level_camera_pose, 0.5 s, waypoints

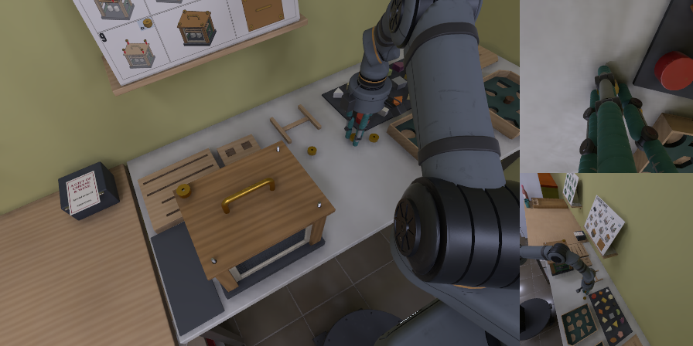R 232 655 561, 0 100 -1, 5 1 100, 25. Base. Camera 670, -7 82 56, 100 9 0
R558664390500600499505501600025 B500500500

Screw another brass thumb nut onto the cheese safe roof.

R540624376500600499455501589002
